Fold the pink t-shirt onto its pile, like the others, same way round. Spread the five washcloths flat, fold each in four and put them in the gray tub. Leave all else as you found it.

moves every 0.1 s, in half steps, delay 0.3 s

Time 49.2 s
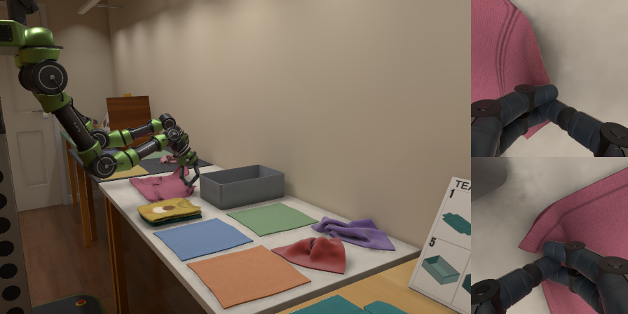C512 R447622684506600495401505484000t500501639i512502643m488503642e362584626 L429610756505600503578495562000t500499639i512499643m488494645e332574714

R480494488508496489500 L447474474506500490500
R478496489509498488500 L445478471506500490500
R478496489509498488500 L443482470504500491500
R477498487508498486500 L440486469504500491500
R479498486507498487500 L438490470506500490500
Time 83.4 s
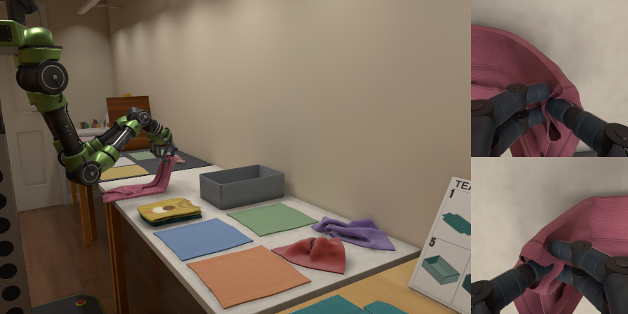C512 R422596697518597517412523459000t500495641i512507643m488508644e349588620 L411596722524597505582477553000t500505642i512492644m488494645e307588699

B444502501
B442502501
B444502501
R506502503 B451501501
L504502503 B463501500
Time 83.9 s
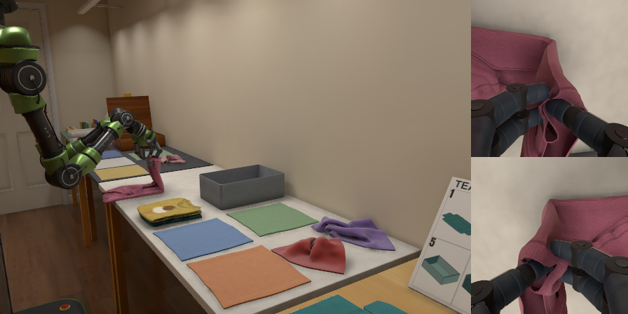C512 R399595686518597518412524459000t500495641i512507643m488508644e326588608 L388595711524597506581476553000t500505642i512492644m488494645e283588687

R503500501 B477501500
B491500500
hold
hold
hold
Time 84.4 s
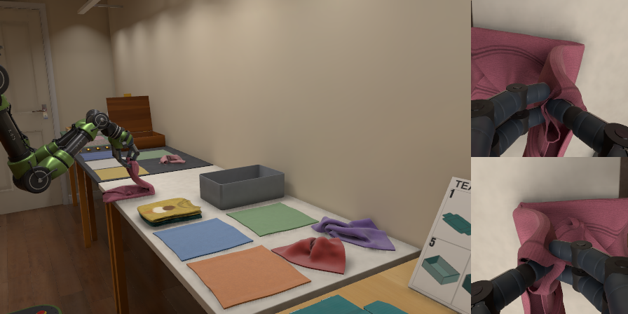C512 R381595676518597518412524459000t500495641i512507643m488508644e311588601 L370595701525597506581476553000t500505642i512492644m488494645e269587679

hold
hold
hold
hold
hold
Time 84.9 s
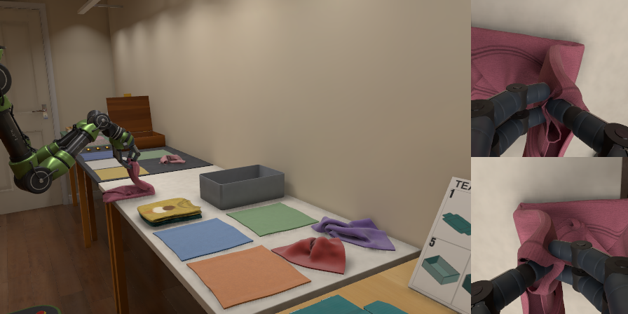C512 R382595677518597517412523459000t500495641i512507643m488508644e311588600 L371595702524597506581477553000t500505642i512492644m488494645e269588679

hold
hold
hold
hold
R487510493503500494500 L486510492503500494500
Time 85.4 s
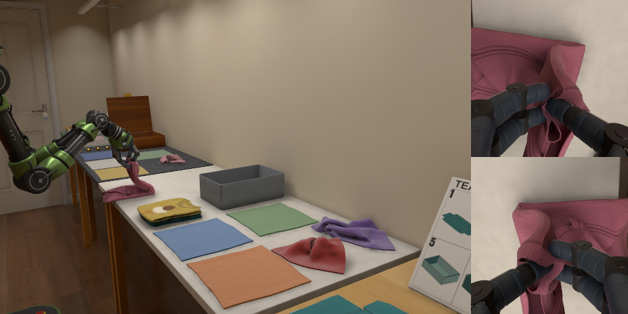C512 R382595677518597517412523459000t500495641i512507643m488508644e311588600 L371596702524597506581477553000t500505642i512492644m488494645e269588679

R476522486508500486500 L474522487508500486500
R465532478510502481500 L463530479510502481500
R462532475512502480500 L460530476511502478500
R463532477512500480500 L462532475511502478500
R465532478512500480500 L463534479511500478500
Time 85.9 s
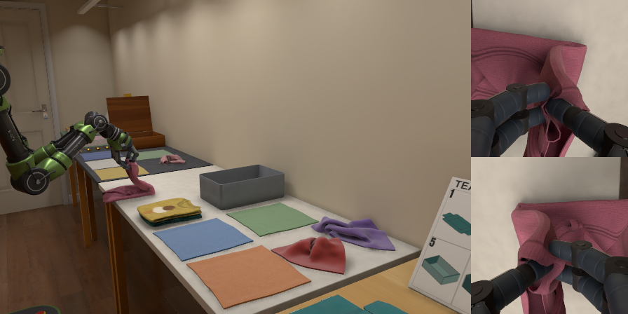C512 R380598676522596520413528460000t500495641i512507643m488508644e306590594 L369598701528596508580472553000t500505642i512492644m488494645e261590677

R469534481510500481500 L467536481510500481500
R473534483510500481500 L470534482511500483500
R474534485509500484500 L473534483509502484500
R474534485509500484500 L472534486509500484500
R472534486509500484500 L472534486508500485500
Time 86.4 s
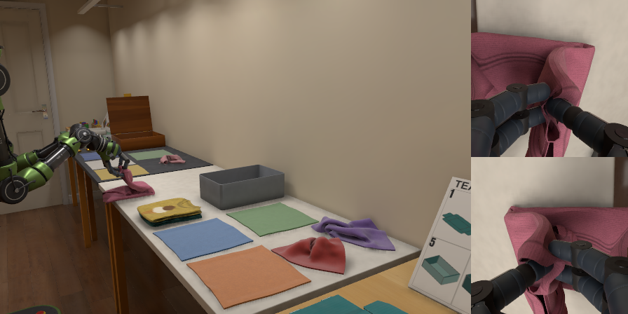C512 R373605671536589527418544463000t500495641i512507643m488508644e295592580 L362605696543589515575456549000t500505642i512492644m488494645e242592675

R474534485508500485500 L474534485508500485500
R477534487508500486500 L477532487508500486500
R480532488507500487500 L481532490508500486500
R483530489507500487500 L482530492507500487500
R484528491507500487500 L482530492507500487500
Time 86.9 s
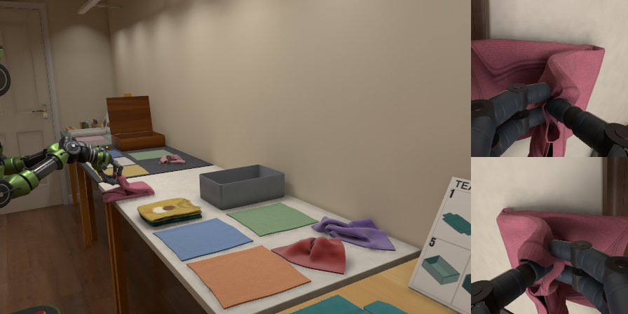C512 R368612668546583533424556467000t500495641i512507643m488508644e289592568 L356612693553583521569444546000t500505642i512492644m488494645e229592675

R484530491507500487500 L484528491507500487500
R485526492508500489500 L484528491505500488500
R487520493505500493500 L489518492504500491500
hold
hold
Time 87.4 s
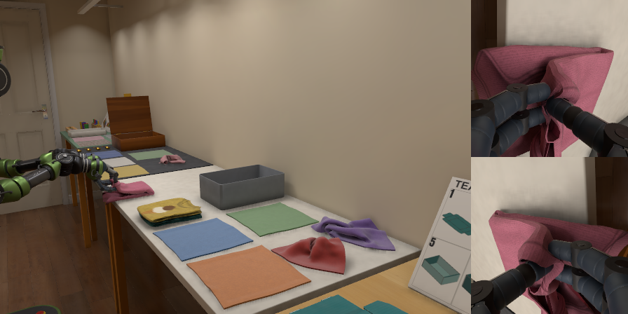C512 R365619666553576537430564470000t500495641i512507643m488508644e287590562 L353618692560576525564436543000t500505642i512492644m488494645e222591676

hold
hold
R496500497504500491500 L495500498505500493500
R494500497508500485500 L492500498508500485500
R490502494511500478500 L489502497512500480500
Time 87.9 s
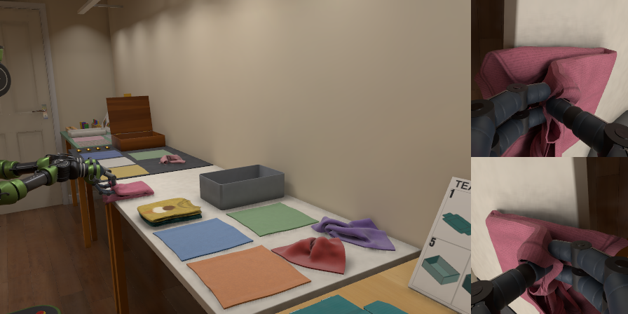C512 R364620666555574538431566471000t500495641i512507643m488508644e286590560 L352620691562574526562433542000t500505642i512492644m488494645e221591676

R490500494513500477500 L489502497513500477500
R490502494513500477500 L491502496513500477500
R491502496513500477500 L491502496513500477500
R491502496512500475500 L491502496513500477500
R491502496513500474500 L491502496513502474500
